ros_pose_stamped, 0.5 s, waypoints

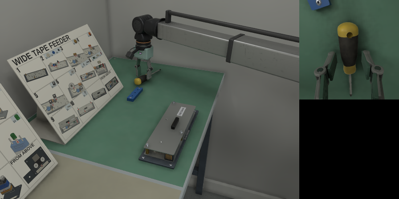R 1005 -388 33, 0 0 -100, 97 -24 0, 45. Base. Camera 578 673 561, 30 -81 -50, -94 -35 0
pose: {position: {x: 1.0051, y: -0.3885, z: 0.0334}, orientation: {x: 0.787, y: 0.617, z: 0.001, w: 0.001}}
gripper: {position: 0.0448}
base: {forward: 0.0000, left: 0.0000, turn_left: 0.000}

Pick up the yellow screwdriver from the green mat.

pose: {position: {x: 1.0052, y: -0.3885, z: 0.0181}, orientation: {x: 0.787, y: 0.617, z: 0.001, w: 0.001}}
